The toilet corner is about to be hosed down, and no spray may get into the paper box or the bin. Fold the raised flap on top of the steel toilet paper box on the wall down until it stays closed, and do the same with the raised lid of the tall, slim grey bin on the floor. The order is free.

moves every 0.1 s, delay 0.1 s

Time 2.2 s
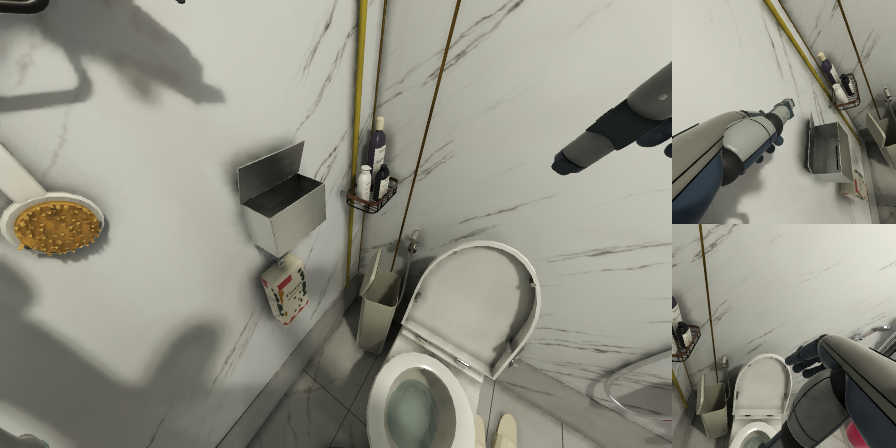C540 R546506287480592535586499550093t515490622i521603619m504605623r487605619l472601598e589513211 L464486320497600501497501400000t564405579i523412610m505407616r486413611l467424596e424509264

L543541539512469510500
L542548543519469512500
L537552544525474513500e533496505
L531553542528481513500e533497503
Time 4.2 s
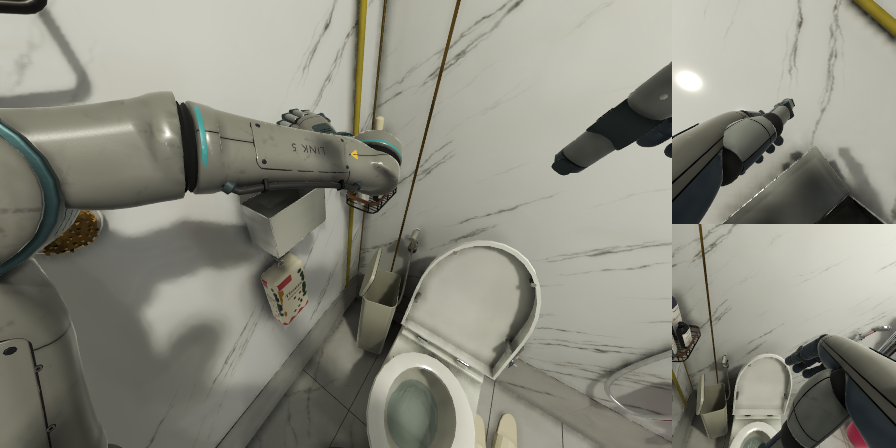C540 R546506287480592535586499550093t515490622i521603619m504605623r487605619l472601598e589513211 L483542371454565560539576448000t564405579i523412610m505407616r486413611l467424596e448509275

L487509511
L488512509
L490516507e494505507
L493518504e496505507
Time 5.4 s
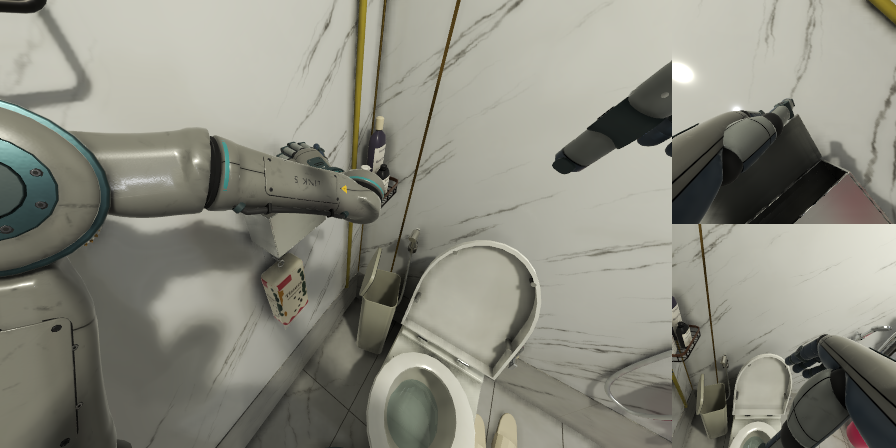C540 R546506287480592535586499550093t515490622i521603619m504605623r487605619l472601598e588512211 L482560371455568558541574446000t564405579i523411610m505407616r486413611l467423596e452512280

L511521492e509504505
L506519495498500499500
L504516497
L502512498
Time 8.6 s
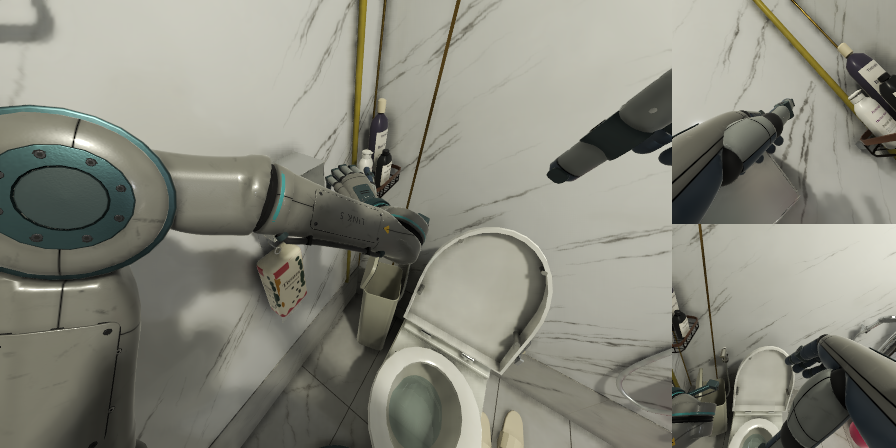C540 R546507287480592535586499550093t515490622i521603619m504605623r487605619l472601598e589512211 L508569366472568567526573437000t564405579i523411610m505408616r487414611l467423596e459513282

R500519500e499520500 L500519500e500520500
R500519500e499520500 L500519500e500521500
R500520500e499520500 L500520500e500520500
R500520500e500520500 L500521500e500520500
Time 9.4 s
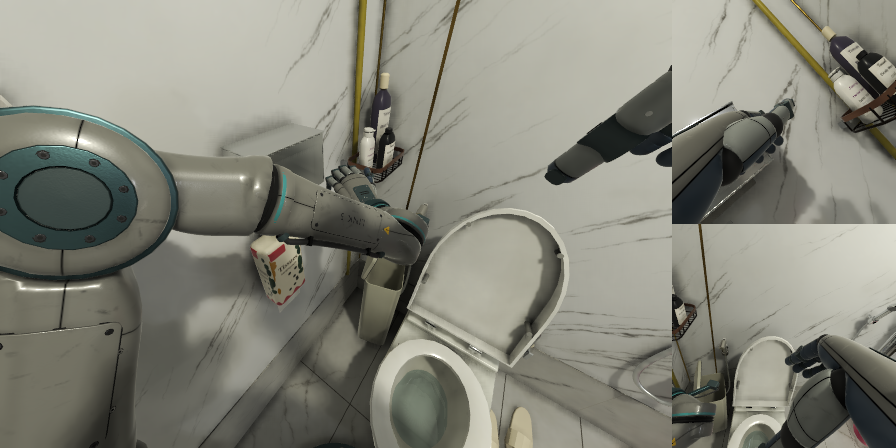C540 R546508287480592535586499550093t515490622i521603619m504605623r487605619l472601598e589513211 L508569366472568568526573437000t564405579i523411610m505408616r487414611l467423596e459515282

R500519500e500520500 L500520500e500520500
R500519500e499520500 L500519500e500520500
R500521500e500521500 L500521500e500521500
R500521500e500521500 L500521500e500521500
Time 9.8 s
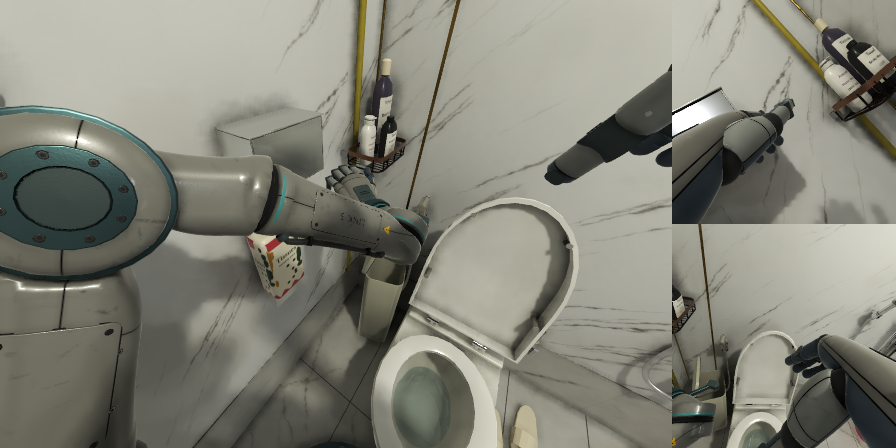C540 R546508287480592535586499550093t515490622i521603619m504605623r487605619l472601598e589513211 L508569366472568568526573437000t564405579i523411610m505408616r487414611l467423596e459515282

R500520500e500521500 L500521500e500521500
R500521500e500521500 L500521500e500521500
R500521500e500521500 L500521500e500521500
R500520500e500520500 L500520500e500520500
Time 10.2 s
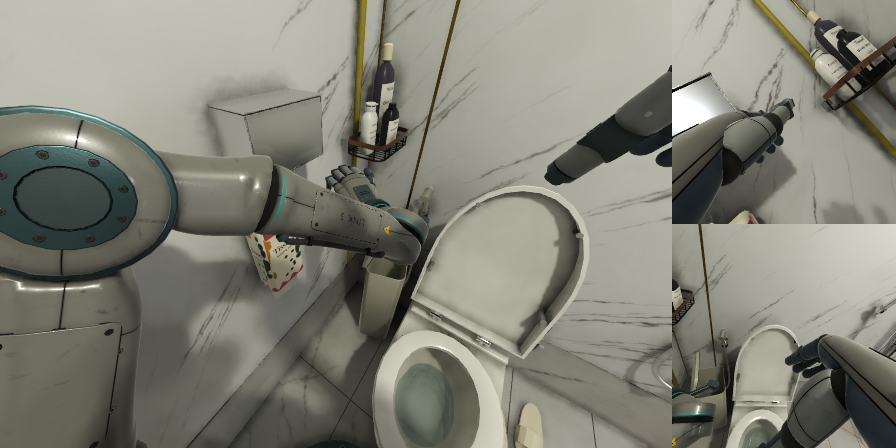C540 R546508287480592535586499550093t515490622i521603619m504605623r487605619l472601598e589513211 L508569366472568568526573437000t564405579i523411610m505408616r487414611l467423596e459515282

R500519500e500520500 L500519500e500520500
R500521500e500521500 L500521500e500521500
R500521500e500521500 L500520500e500521500
R500522500e500521500 L500521500e500521500
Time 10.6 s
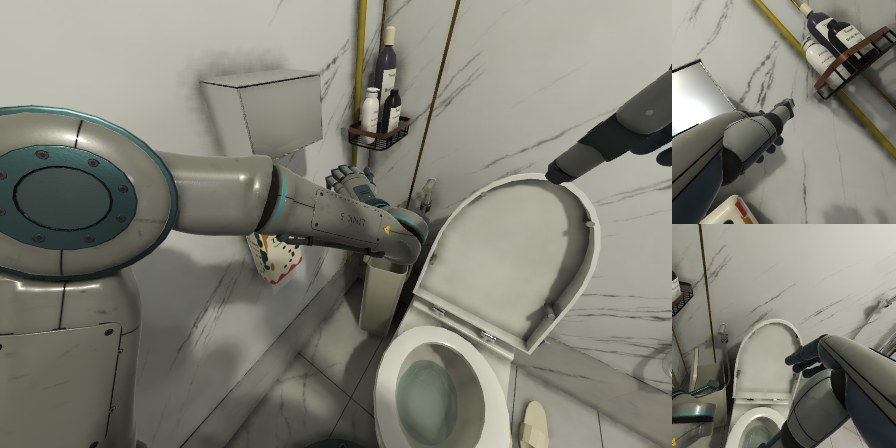C540 R546508287480592535586499550093t515490622i521603619m504605623r487605619l472601598e589513211 L508569366472568567526573437000t564405579i523411610m505408616r487414611l467423596e459515282

R500520500e499520500 L500520500e500520500
R500520500e500521500 L500521500e500521500
R500521500e500521500 L500521500e500521500
R500522500e500521500 L500522500e500521500
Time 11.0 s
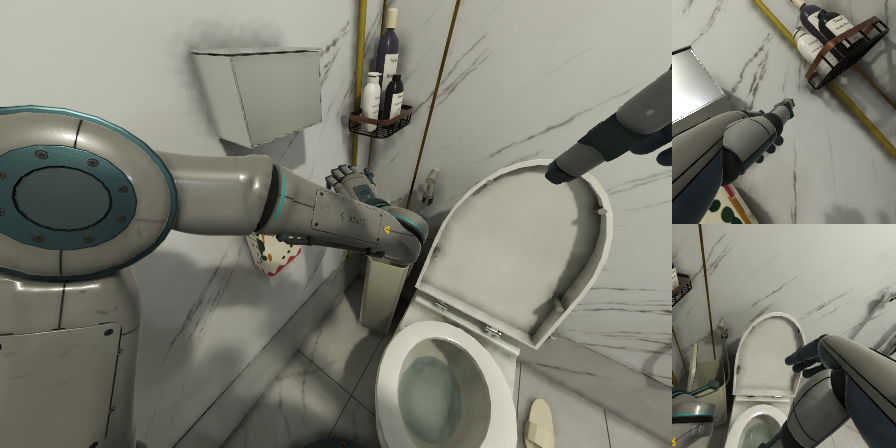C540 R546508287480592535586499550093t515490622i521603619m504605623r487605619l472601598e589513211 L508569366472568568526573437000t564405579i523411610m505408616r487414611l467423596e459515282

R500520500e500520500 L500521500e500520500
R500519500e500520500 L500520500e500520500
R500520500e500520500 L500520500e500520500
R500520500e500520500 L500519500e500520500
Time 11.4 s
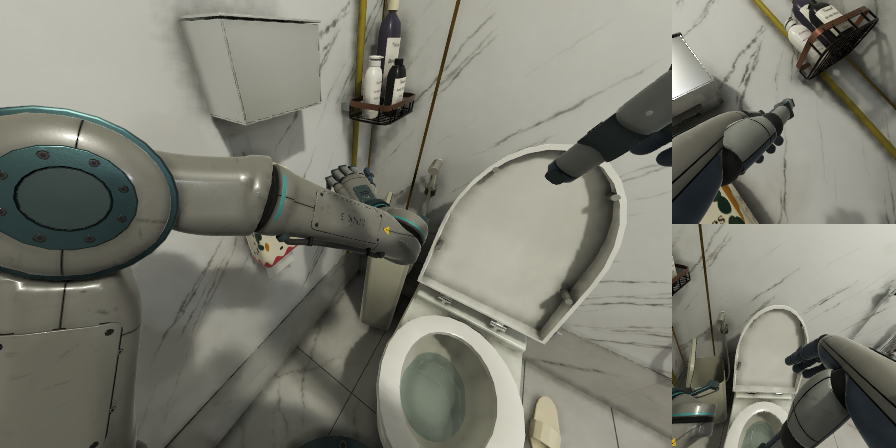C540 R546507287480592535586499550093t515490622i521603619m504605623r487605619l472601598e589513211 L508569366472568568526573437000t564405579i523411610m505408616r487414611l467423596e459515282

R500521500e500521500 L500520500e500520500
R500521500e500521500 L500521500e500521500
R500520500e499520500 L500520500e500521500
R500520500e500521500 L500521500e500521500
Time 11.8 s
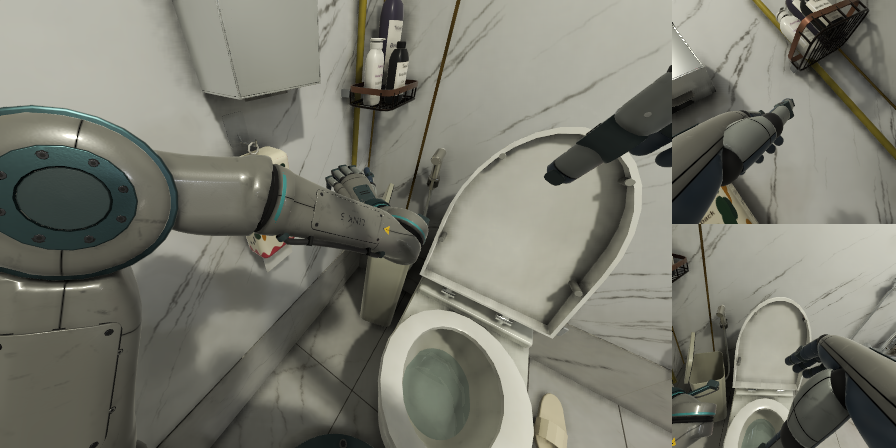C540 R546507287480592535586499550093t515490622i521603619m504605623r487605619l472601598e589513211 L508569366472568567526573437000t564405579i523411610m505408616r487414611l467423596e459515282

R500520500e499521500 L500520500e499521500
R500518500e498520499 L500517500e498520500
R500514500e496518499 L500514500e498519499
R500511500e498513500 L500511500e499514499
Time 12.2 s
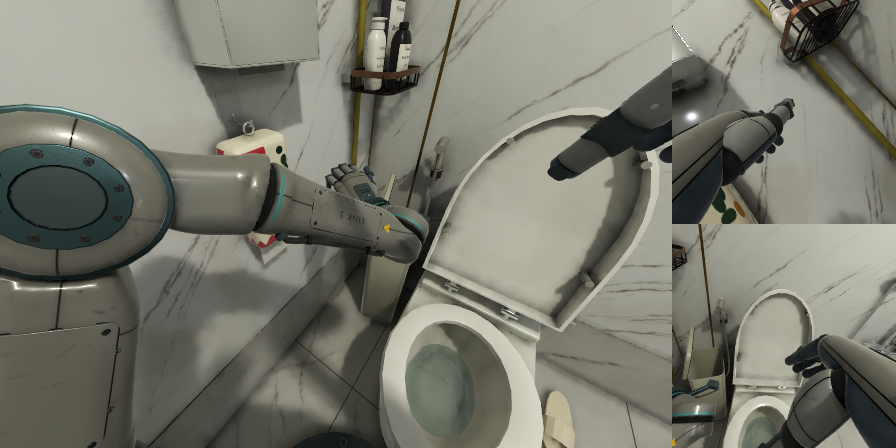C540 R546506287480592535586499550093t515490622i521603619m504605623r487605619l472601598e589512211 L508568366472568567526573437000t564405579i523411610m505408616r487414611l467423596e458513282

R500508500e500508500 L500508500e500508500
R500505500e501504500 L500505500e500504500
hold
hold
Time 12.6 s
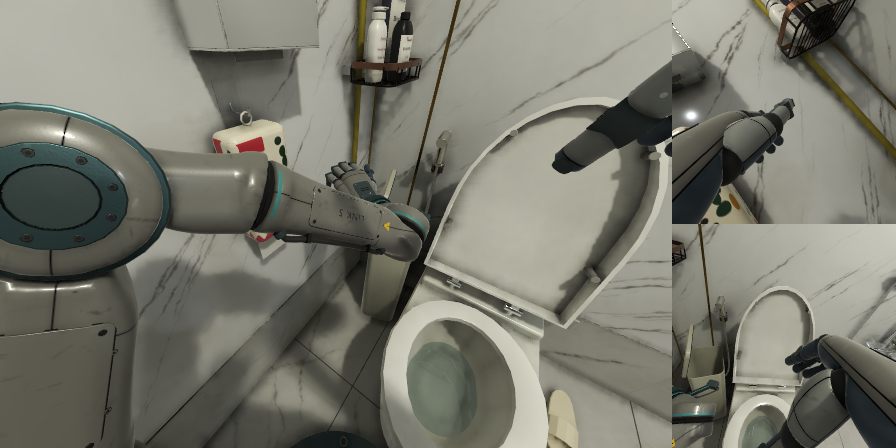C540 R546506287480592535586499550093t515490622i521603619m504605623r487605619l472601598e588512211 L508567366472568568526573437000t564405579i523411610m505408616r487414611l467423596e458514282

hold
L505505500500504497500
L509510500500508495500
L512514501500511492500
L515516502500513491500
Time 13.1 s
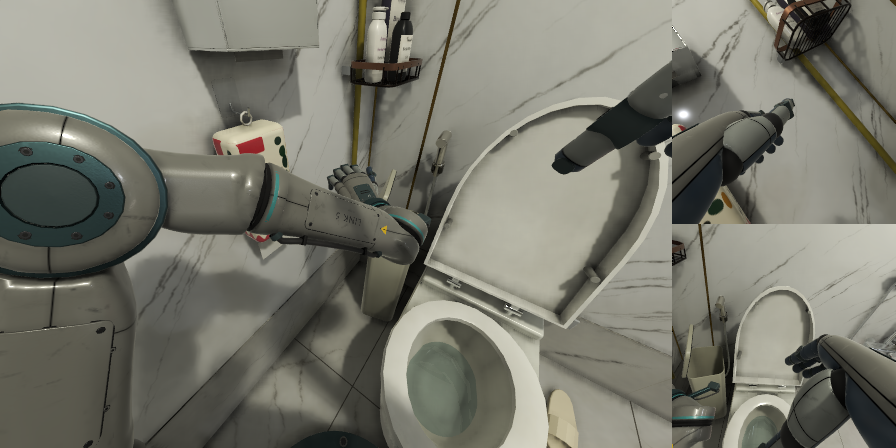C540 R546506287480592535586499550093t515490622i521603619m504605623r487605619l472601598e588513211 L511569366479569569525572435000t564405579i523411610m505408616r487414611l467423596e457515283

L515517505500514490500e485509513
L514517508500514490500e483511515
L513516511500514490500
L512516513500514490500
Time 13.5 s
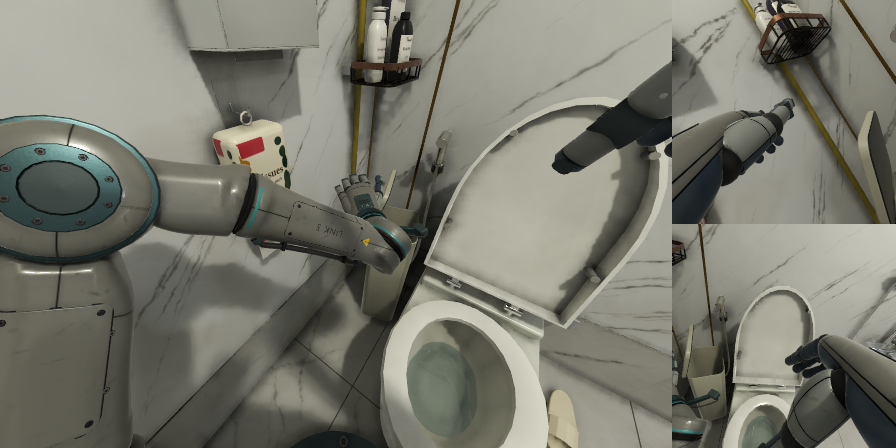C540 R546506287480592535586499550093t515490622i521603619m504605623r487605619l472601598e588513211 L518577368503571570521569430000t564405579i523411610m505408616r487414611l467423596e451518288

L510516515500515490500
L508514517500514490500
L506513518500510493500e484522518
L505511516500505496500e487523518
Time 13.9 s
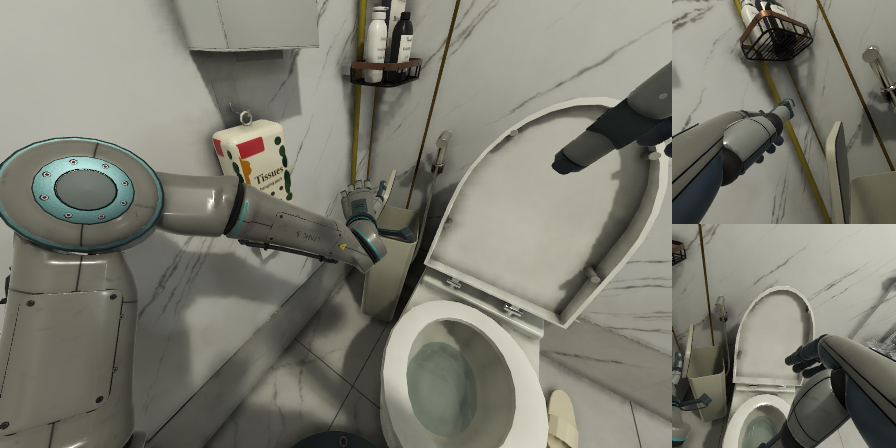C540 R546506287480592535586499550093t515490622i521603619m504605623r487605619l472601598e588513211 L524583374527569567515566426000t564405579i523411610m505408616r487414611l467423596e445524294

L502506510500502498500e493515511
Le497505503
R500500499 L500499501
hold
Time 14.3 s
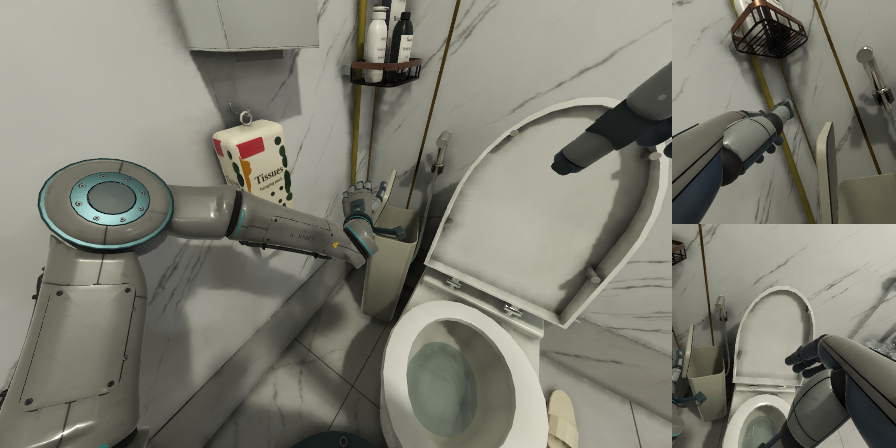C540 R546506287480592535586499550093t515490622i521603619m504605623r487605619l472601598e588513211 L526586378533568565514565425000t564405579i523411610m505408616r487414611l467423596e441531299

L501501502
L503506511
L507511521
L511515529
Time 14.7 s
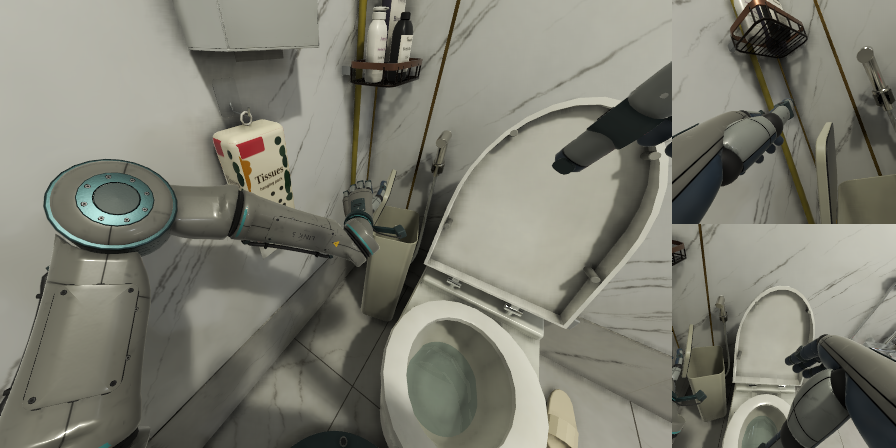C540 R546506287480592535586499550093t515490622i521603619m504605623r487605619l472601598e588513211 L527587382533568565514565425000t564405579i523411610m505408616r487414611l467423596e444533301

L512516532
L514514530
L516512526
L517510518
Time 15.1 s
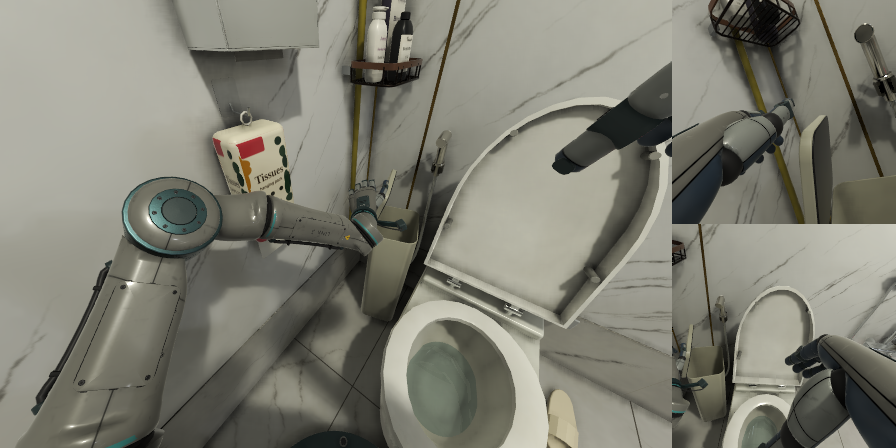C540 R546506287480592535586499550093t515490622i521603619m504605623r487605619l472601598e588512211 L533593394533568565514565425000t564405579i523411610m505408616r487414611l467423596e454541305

L518508509
L518506501501501501500
L519507495501503504500
L522511492501505506500
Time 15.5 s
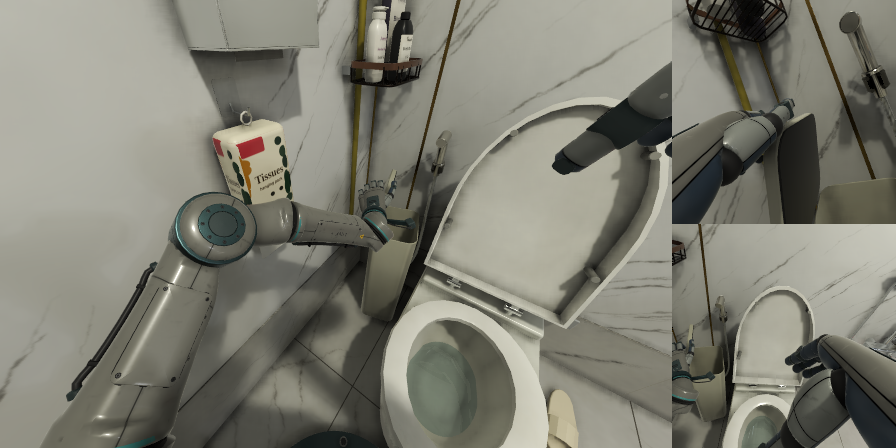C540 R546506287480592535586499550093t515490622i521603619m504605623r487605619l472601598e588513211 L541597397533569565512565425000t564405579i523411610m505408616r487414611l467423596e461546306

L524516490500506507500
L526522489500506508500
L525525489501507509500
L522531490502508509500
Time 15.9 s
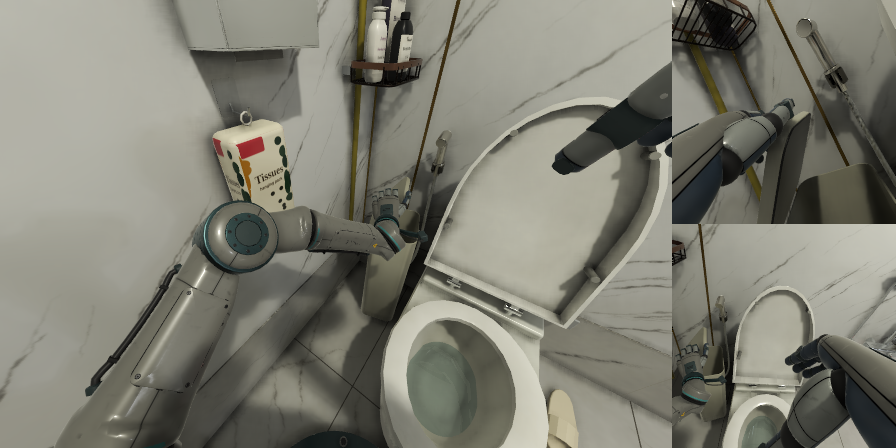C540 R546506287480592535586499550093t515490622i521603619m504605623r487605619l472601598e588513211 L551605393531572563497566425000t564405579i523411610m505408616r487414611l467423596e469550306

L517534492502508509500
L513535494502507509500
L508534496502506509500
L504527498501505507500
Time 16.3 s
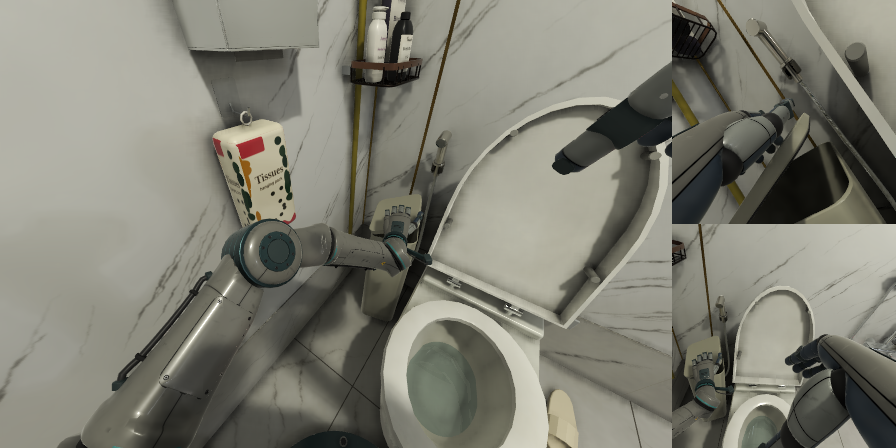C540 R546506287480592535586499550093t515490622i521603619m504605623r487605619l472601598e588513211 L558620390527574562480567429000t564405579i523411610m505408616r487414611l467423596e475558306

L501520499501504504500
L499514499501503503500
L499510499
L500505500
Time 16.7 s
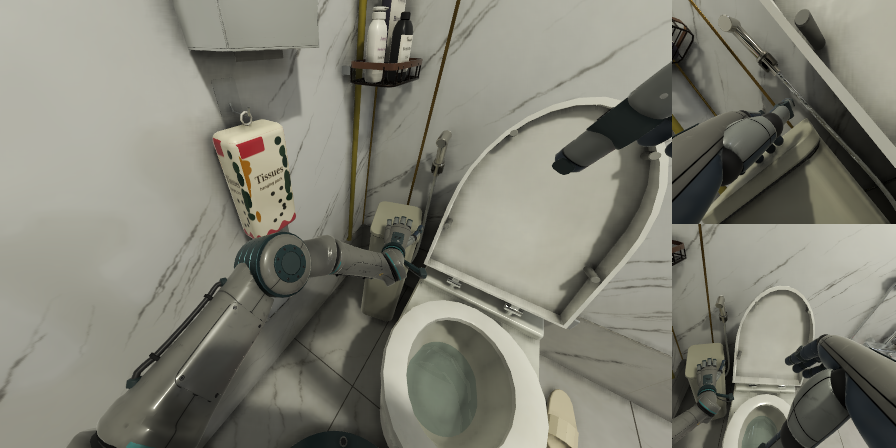C540 R546506287480592535586499550093t515490622i521603619m504605623r487605619l472601598e588513211 L558627389525574562471567431000t564405579i523411610m505407616r487413610l467423596e476562306

hold
hold
L499490498500499500500m499502500
L497475495501499499500
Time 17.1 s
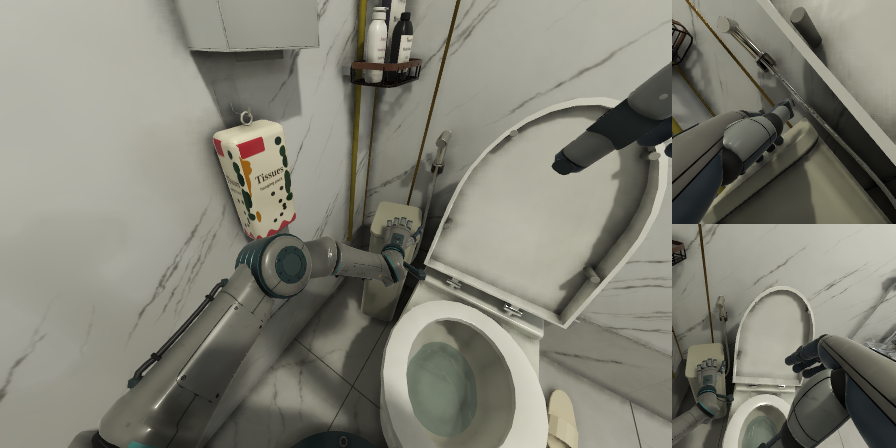C540 R546506287480592535586499550093t515490622i521603619m504605623r487605619l472601598e588513211 L558627389525574562471567432000t564405579i523411610m505406616r487412610l467423596e476560306

L492461488503498498500m500501500
L485458480504497498500
L480463472504497499500m500499500
L478470468503497499500
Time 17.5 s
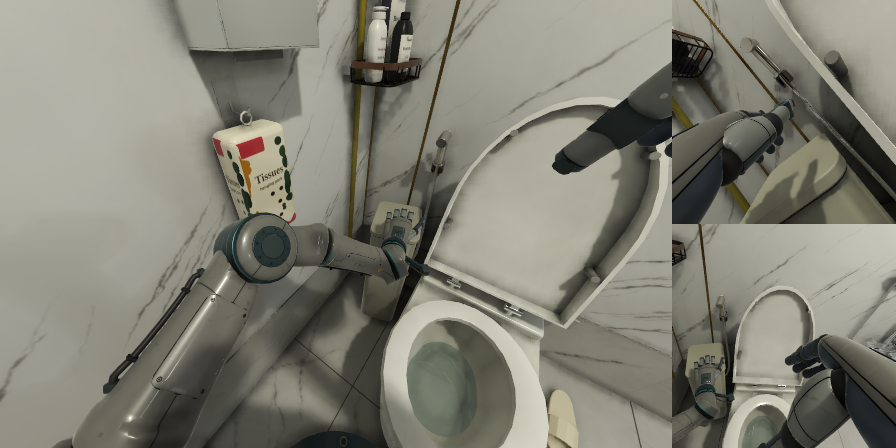C540 R546506287480592535586499550093t515490622i521603619m504605623r487605619l472601598e588513211 L553612383525570567475571434000t564405579i523411610m505408616r487413611l467423596e468546304

L480479471503498499500
L484488478502498499500
L491495488
L497498496
